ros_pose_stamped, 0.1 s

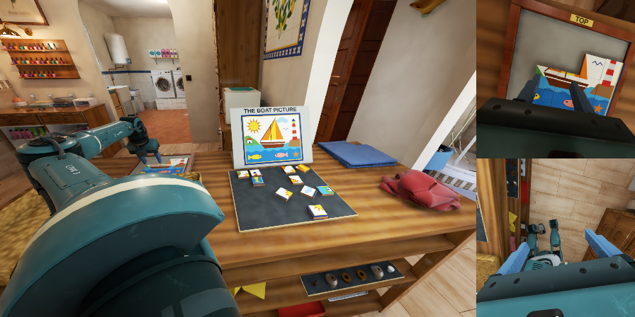R 357 -214 398, 0 0 -100, 0 -100 0, 110. L 90 838 59, 15 30 -94, 90 -44 0, 58. Base. Head 57 30. Camera 79 76 443, 47 73 -50, 84 -55 0
right_pose: {position: {x: 0.3570, y: -0.2143, z: 0.3983}, orientation: {x: 1.000, y: 0.000, z: 0.000, w: 0.000}}
right_gripper: {position: 0.1100}
left_pose: {position: {x: 0.0895, y: 0.8381, z: 0.0588}, orientation: {x: -0.838, y: -0.520, z: -0.144, w: 0.087}}
left_gripper: {position: 0.0581}
base: {forward: 0.0000, left: 0.0000, turn_left: 0.000}
head: {pan: 0.994, tilt: 0.523}

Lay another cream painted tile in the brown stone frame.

right_pose: {position: {x: 0.3571, y: -0.2144, z: 0.3982}, orientation: {x: 1.000, y: 0.000, z: 0.000, w: 0.000}}
left_pose: {position: {x: 0.1327, y: 0.8060, z: 0.0641}, orientation: {x: -0.824, y: -0.539, z: -0.144, w: 0.096}}
base: {forward: 0.0001, left: -0.0001, turn_left: 0.000}
